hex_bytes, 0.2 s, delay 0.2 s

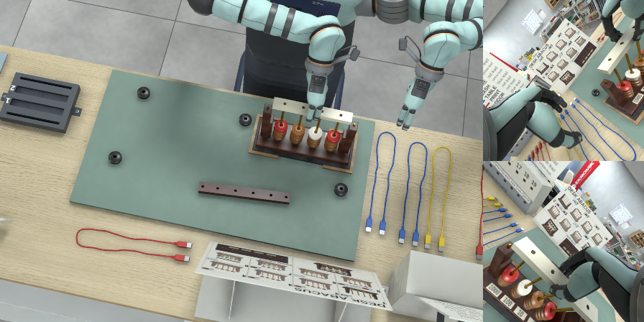R 223 1521 803, 0 100 0, -21 0 -98, 21, tips 13 22 104, 18 56 105, 3 56 105. L 436 1495 785, 0 100 0, 35 0 94, 49, tips 13 -8 104, 18 -70 105, 3 -70 105. Base. Camera 2583, 3 92 40, 100 -3 0

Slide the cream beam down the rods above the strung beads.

7F78078857EF8117FFED1800800800800800800800800800800800800800800800615800800800800800800800800800800800800
